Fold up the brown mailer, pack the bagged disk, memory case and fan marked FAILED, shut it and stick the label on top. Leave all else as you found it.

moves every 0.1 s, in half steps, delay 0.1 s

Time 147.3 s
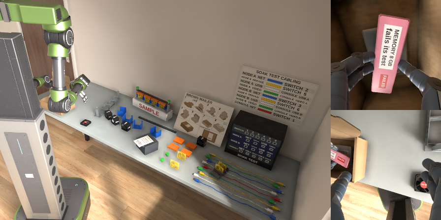C533 R347745660490594534595519476120t500431646i512568647m488568647e361693551 L293777687500600499567500575038t500529646i512475646m488473646e259696595

Lt500502500i500498500m500498500
Lt500503500i500497500m500497500
Lt500504500i500496500m500496500
Lt500506500i500494500m500495500
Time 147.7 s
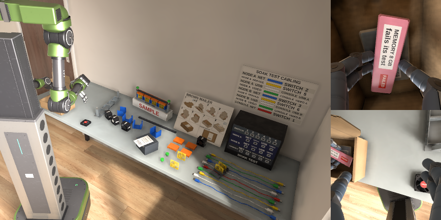C533 R347745660490594534595519476120t500431646i512568647m488568647e361693551 L294779687500600500567500575042t500530645i512472646m488471646e259696595

Lt500506500
Lt500505500
hold
hold
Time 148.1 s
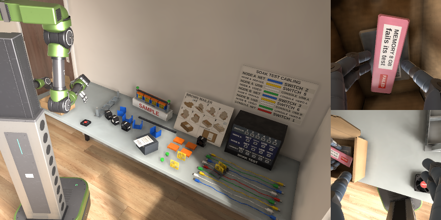C533 R347745660490594534595519476120t500431646i512568647m488568647e361693551 L294779687500600500566500575052t500536645i512467646m488467646e259696595

hold
L499466497
L499430497t500496500i500502500m500503500
L500400500t500492499i500505500m500506500
L497386497502502501500t500488498i500508499m500508499
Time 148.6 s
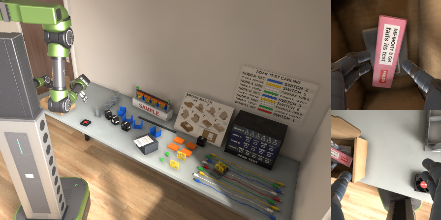C533 R347745660490594534595519476120t500431646i512568647m488568647e361693551 L293772687500600500567500575048t500534645i512468646m488469646e258696593

L483382493504506501500t500501500i500498500m500498500
L463382484510514501500t500505501
L440394477521528500500m500494501
L422408469529542501500
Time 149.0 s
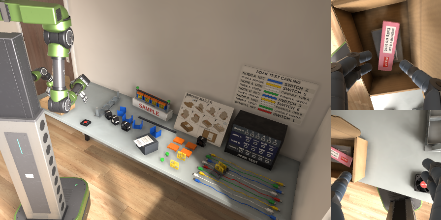C533 R347745660489594534595519476120t500431646i512568647m488568647e361693551 L289754686500600505571497570049t500534645i512467646m488468646e256697587

L415422465535552501500
L411428464540558500500
L406430464540558500500
L406430464540554500500
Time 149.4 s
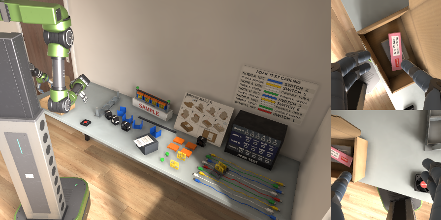C533 R347745660490594534595519476120t500431646i512568647m488568647e361693551 L276742681504597523588485546051t500535645i512467646m488466647e253697574

L431446474529538501500
L459468483
L485486493
hold
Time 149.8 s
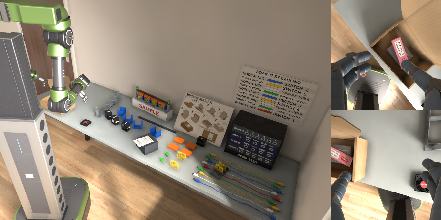C533 R347745660490594534595519476120t500431646i512568647m488568647e361693551 L267735678509593534594480529051t500535645i512467646m488466647e255697569

hold
hold
B499502498
B497509492
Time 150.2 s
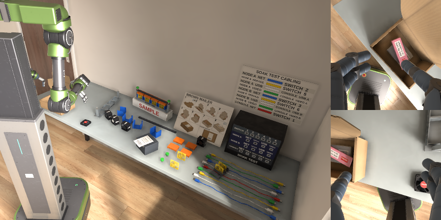C533 R347745660490594534595519476120t500431646i512568647m488568647e361693551 L267735678509593534594481528051t500535645i512467646m488466647e255697569

B494520483
B491531474
B489541466
B487550459
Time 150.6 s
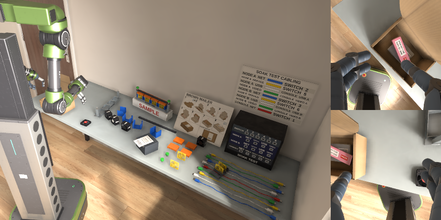C533 R345745655491594534594520471120t500431646i512568647m488568647e354693546 L266735678510594534595481523051t500535645i512467646m488466647e248697569

B485558452
L497500501500502500500 B483563447
B483566444
B483568443
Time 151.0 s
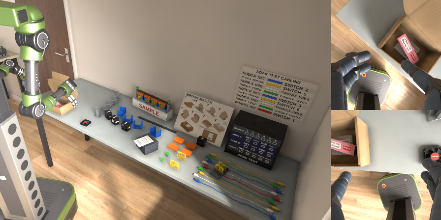C533 R331745641497594535588519456120t500431646i512568647m488568647e322693532 L257735676516593532598481507051t500535645i512467646m488466647e221697572

B483568443
L498500499 B483567444
B484563447
B485558452
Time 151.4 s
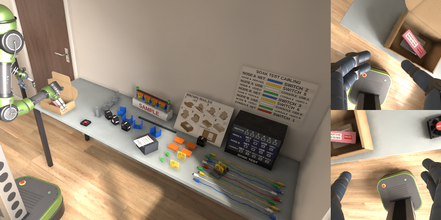C533 R318745631502594535581519444120t500431646i512568647m488568647e297693525 L249735676520593529598481493051t500535645i512467646m488466647e203697578

B487550458
B489542464
B491532472
B493522481
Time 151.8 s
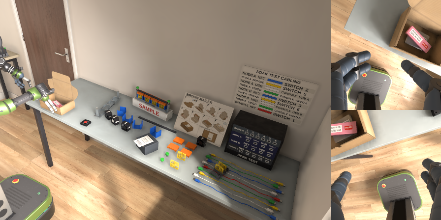C533 R306745625506594535574519435120t500431646i512568647m488568647e272693522 L243735677524593526596480482051t500535645i512467646m488466647e185697585

B496511491
hold
hold
hold
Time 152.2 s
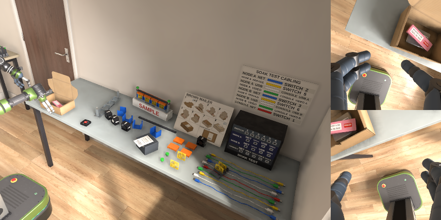C533 R304745623507594535572519434120t500431646i512568647m488568647e265693521 L242735677524593526596481479051t500535645i512467646m488466647e180697587

hold
hold
hold
hold
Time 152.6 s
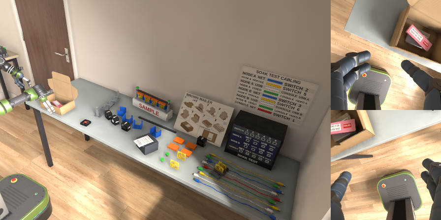C533 R304745623507594535572519434120t500431646i512568647m488568647e265693521 L243735678524594526596481479051t500535645i512467646m488466647e180697587

hold
hold
R554512509494524506500t500501500i500499500
R605524520488550511500t500510500i500491500m500491500
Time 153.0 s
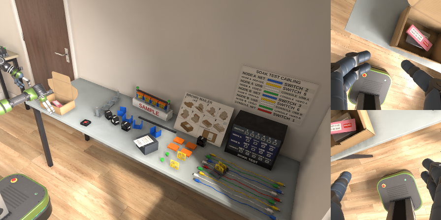C533 R304745623507594535572519434120t500431646i512568647m488568647e265693521 L242735678524593526596481479051t500535645i512467646m488466647e180697587

R648532530484578518500t500511500i500489500m500489500
R661534534481592519500t500511500i500489500m500490500
R660534531479600521500t500511499i500489499m500490499
R658532531478602523500t500501500i500499500m500500499
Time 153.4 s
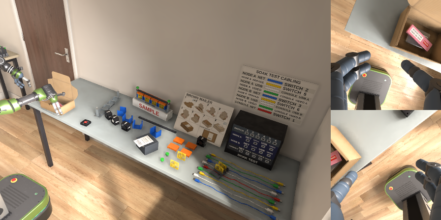C533 R325750627509597523540518410097t500443646i512556647m488557647e270696531 L242735678524593526596481479051t500535645i512467646m488466647e180697587

R658532531478602523500t500506500i500496500m500496500
R660532531479600521500t500503500i500496500m500495500
R656530532480590517500t500506500m500495500
R643528530483576514500t500502500i500498500m500498500
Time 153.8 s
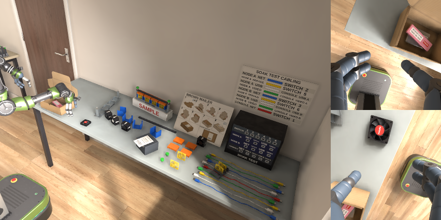C533 R350756632504600507486507401085t500449646i512551647m488551647e283697546 L242735677524593526596481479051t500535645i512467646m488466647e180697587

R603518520489552509500t500504500i500497500m500497500
R560510510t500499500i500499500m500499500
Rt500499500
R504498499
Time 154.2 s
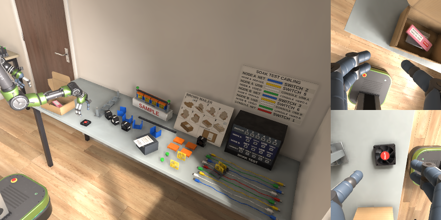C533 R366759635499600500459500409080t500451646i512548647m488549647e296695559 L243735678524594526596481479051t500535645i512467646m488466647e179697587

hold
hold
hold
hold
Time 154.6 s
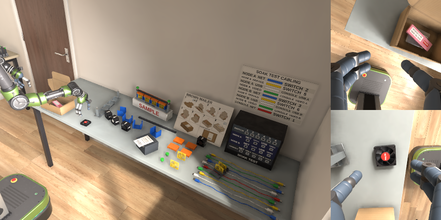C533 R366759635500600500459500409081t500450646i512548647m488549647e296695559 L242735677524593526596481479051t500535645i512467646m488466647e179697587

hold
hold
R496498499
hold
hold
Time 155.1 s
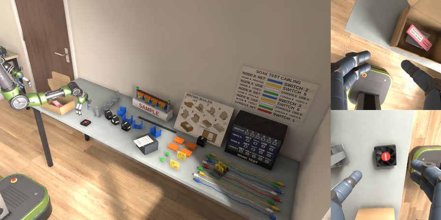C533 R366759635500600500459500409081t500450646i512548647m488549647e296695559 L242735678524594526596481479051t500535645i512467646m488466647e179697587

hold
hold
R501536498
R501574498
R501608498
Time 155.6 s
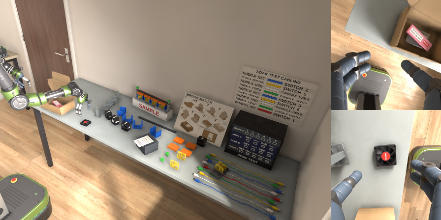C533 R366760635500600500459500409081t500450646i512548647m488549647e296695559 L242735678524594526596481479051t500535645i512467646m488466647e179697587

R501618498
R499606497
R499586497
R499554497
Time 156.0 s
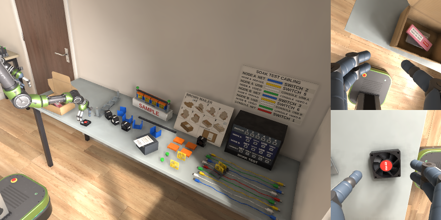C533 R366779635500600500459500409081t500450646i512548647m488549647e300694563 L243735678524594526596481479051t500535645i512467646m488466647e179697587

R499528497
hold
Rt500504500i500496500m500496500
Ri500495500m500495500
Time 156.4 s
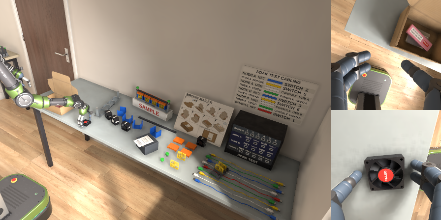C533 R366784635500600500459500409081t500450646i512548647m488549647e301693564 L242735677524593526596481479051t500535645i512467646m488466647e179697587

R498500499t500504500i500495500m500495500
Rt500505500i500495500m500495500
Rt500505500i500495500m500495500
Rt500505500i500495500m500495500
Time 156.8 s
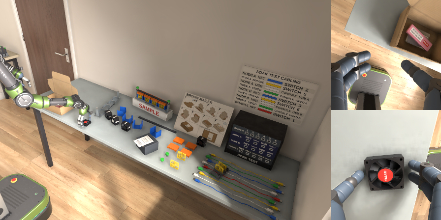C533 R366784635500600500459500409073t500454646i512545646m488545646e301693564 L242735677524593526596481479051t500535645i512467646m488466647e179697587

Rt500505500i500495500m500495500
Rt500505500i500495500m500495500
Rt500505500i500495500m500495500
Rt500505500i500495500m500495500
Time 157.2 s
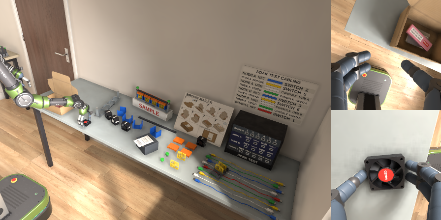C533 R366784635500600500459500409063t500460646i512540646m488540646e301693564 L242735678524593526596481479051t500535645i512467646m488466647e179697587

Rt500505500i500495500m500495500
Rt500501500i500495500m500495500
Rt500503499i500498500m500498500
Rt500508499i500495500m500495500
Rt500514497i500491499m500492499
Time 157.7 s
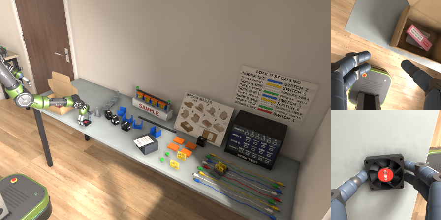C533 R366784635500600500459500409057t500462645i512536646m488536646e301693564 L242735677524593526596481479051t500535645i512467646m488466647e179697587

Rt500514498i500490499m500490499
Rt500514497i500489498m500489498
R498494499i500488498
R498482499
R498448499
